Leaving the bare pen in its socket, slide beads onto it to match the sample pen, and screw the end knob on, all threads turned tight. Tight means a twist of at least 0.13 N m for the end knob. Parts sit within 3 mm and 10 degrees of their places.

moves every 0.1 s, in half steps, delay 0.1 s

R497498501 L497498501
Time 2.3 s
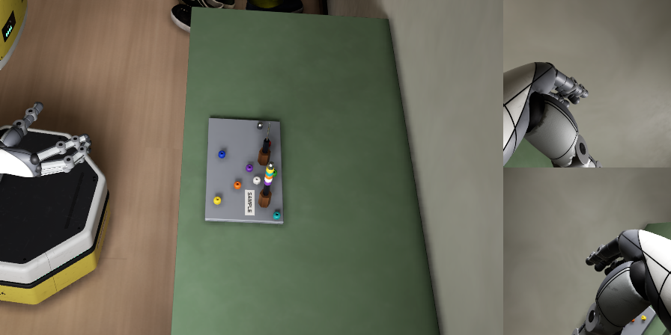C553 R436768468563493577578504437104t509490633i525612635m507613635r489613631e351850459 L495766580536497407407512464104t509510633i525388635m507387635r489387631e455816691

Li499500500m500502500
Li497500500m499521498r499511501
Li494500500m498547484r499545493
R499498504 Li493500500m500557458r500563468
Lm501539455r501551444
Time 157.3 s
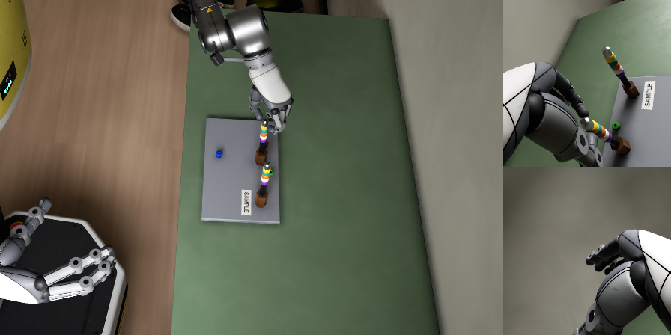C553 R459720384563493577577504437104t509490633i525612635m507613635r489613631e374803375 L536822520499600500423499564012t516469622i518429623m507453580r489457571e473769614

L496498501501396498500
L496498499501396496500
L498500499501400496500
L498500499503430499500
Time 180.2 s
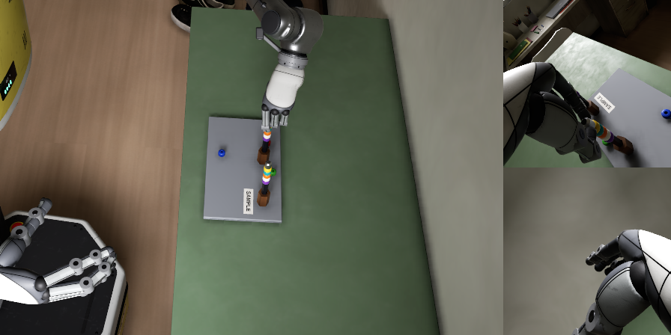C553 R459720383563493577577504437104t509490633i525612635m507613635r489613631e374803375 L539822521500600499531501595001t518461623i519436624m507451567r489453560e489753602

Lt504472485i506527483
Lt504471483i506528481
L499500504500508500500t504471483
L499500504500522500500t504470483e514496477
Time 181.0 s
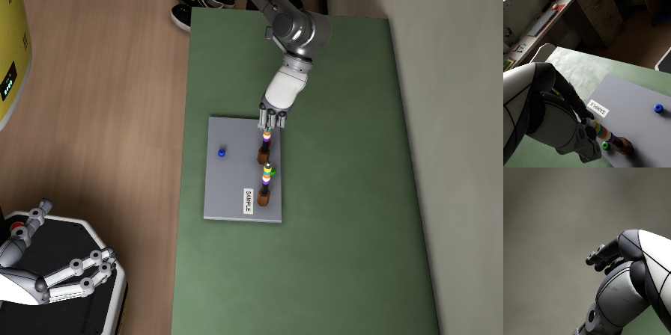C553 R459720383563492577577504437104t509490633i525612635m507613635r489613631e374803375 L539822521500600499545501590001t518460623i519436624m507451567r489453560e491753599

Lt504471483
L499500504503508499500t504471483
L499500504503522499500t504471483
L499500504500528500500t504471483
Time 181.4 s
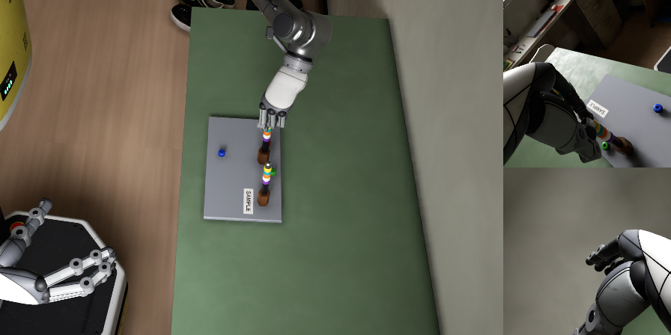C553 R459720384563493577577504437104t509490633i525612635m507613635r489613631e374803375 L539822521500600500546500589001t518460623i519436624m507451567r489453560e491753598

L499500504500518500500t503471483
Lt503471483
Lt503471483
Lt503471483
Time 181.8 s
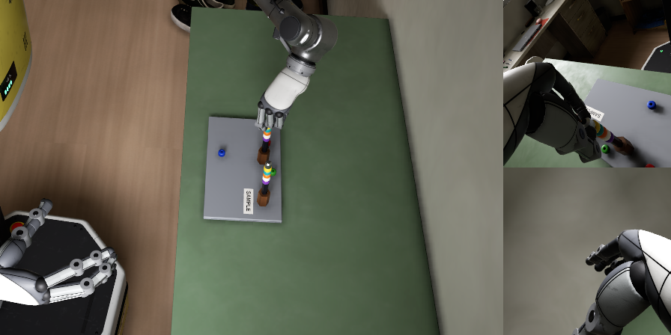C553 R459720383563492577577504437104t509490633i525612635m507613635r489613631e374803375 L539822520500600500557500582001t518460623i519436624m507451567r489453560e493753595

L499500504500506500500t503471483
L499500504500520500500t503471483
L499500504500528500500t503471483
Lt503471483
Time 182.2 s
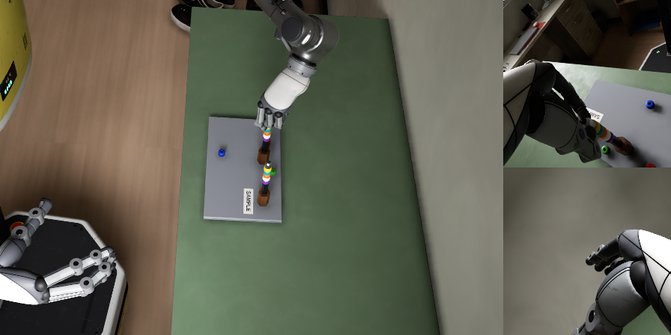C553 R459720383563493577577504437104t509490633i525612635m507613635r489613631e374803375 L539822520500600499564501577001t518460623i519436624m507451567r489453560e494753592

Lt503471483
L498500506503502499500t503471483
Lt503471483
Lt503471483
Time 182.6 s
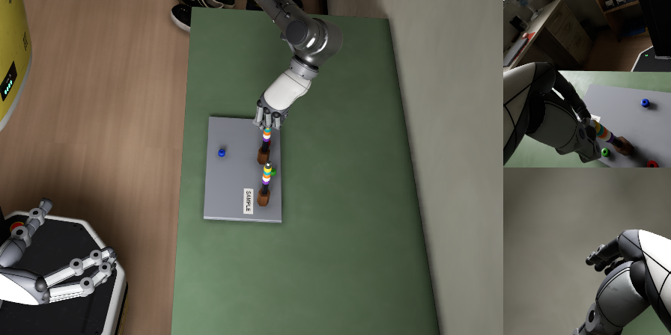C553 R459720384563493577577504437104t509490633i525612635m507613635r489613631e374803375 L539822520500600500568500574001t518460623i519436624m507451567r489453560e494753591

L499500504500506500500t503471483
L499500504500520500500t503471483
L499500504500526500500t503471483
L499500504501518498500t503471483
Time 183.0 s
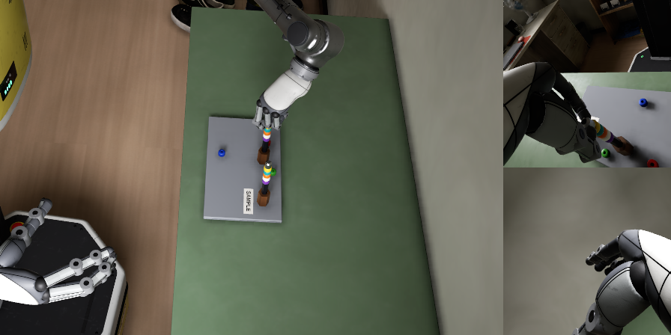C553 R459720383563493577577504437104t509490633i525612635m507613635r489613631e374803375 L539822520500600500572501569001t518460623i519436624m507451567r489453560e495753589

Lt503471483
Lt503471483
Lt503471483
L499500504500506500500t503471483
